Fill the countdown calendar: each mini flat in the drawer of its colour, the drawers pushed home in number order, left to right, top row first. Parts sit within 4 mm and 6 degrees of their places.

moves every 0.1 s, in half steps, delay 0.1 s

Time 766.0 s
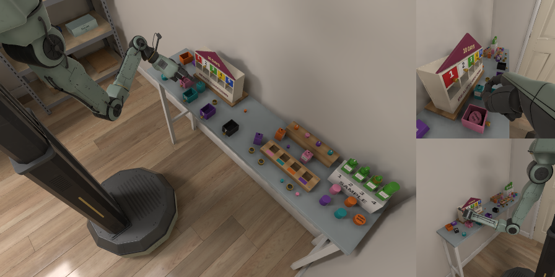C557 R454731504540585534565500424000t542593614i536632645m507548577r487545571e381704426

Rt486419533i488495503m501503510r500502505
Rt484421515i491495502m500502509r500502507
Rt486442499i494496501m500502506
Rm500502503r500502504
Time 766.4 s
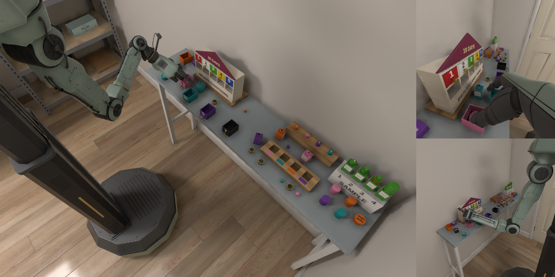C557 R454731504540585534565500424053t528516653i523627648m508551586r487547576e381704426

Ri498500500r500501502
hold
Rt499505501i499492502
R500506500t499510501i499488502
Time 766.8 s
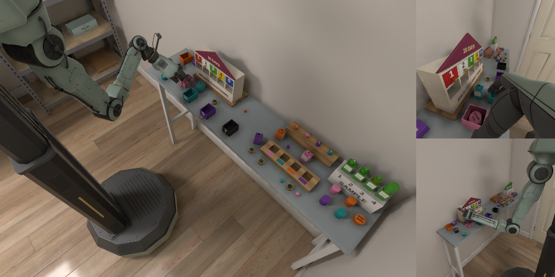C557 R454731504540585534565500424082t520488648i520626648m508552589r487548580e381704426

R500512500t500512501i500489501
R500518500t500511500i500492500
R500518500t500510500i500492500
R500516500t500511500i500491500
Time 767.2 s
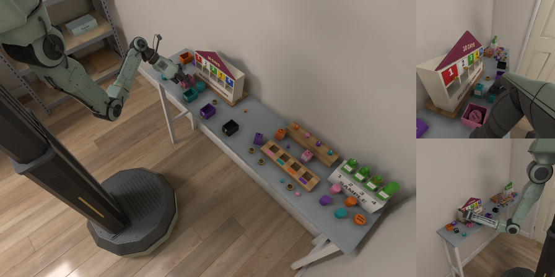C557 R454734504540585534565500424062t520500649i519612650m508553589r487548580e381705425

R502512501t500511500i500490500
Rt500510500i500490500
Rt500501500i500498500r500500499
Rt500507500i501493500m500500497r500500497
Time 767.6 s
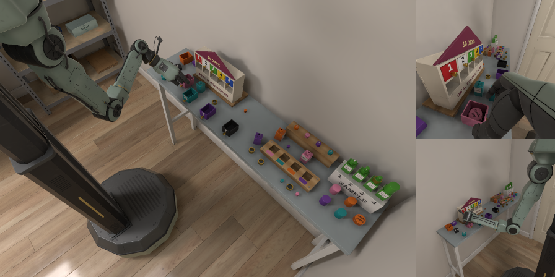C557 R454736504540585534565500424043t520513649i519600650m508553589r487548580e380705425

Rt499500500i500498500m500500501r499500500
Rt500500499i500499500m500500501r500500501
Rt500506499i500493499m500500499r500501500
Rt500501500i500500499m500500501r500500501
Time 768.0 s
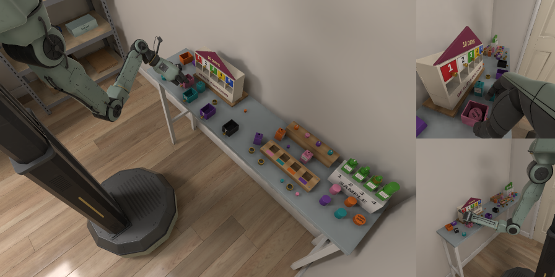C557 R454736504540585534565500424040t519515649i520596650m508553590r486548579e380705425

Ri500501500m500500501
R500502500m500500501
R500510500
R500520500
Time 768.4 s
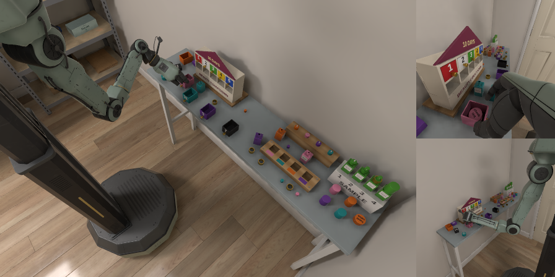C557 R454736504540585534565500424038t519517649i520596650m508553590r486548580e380705425

R500528500
R500530500
R498524499
R497514500
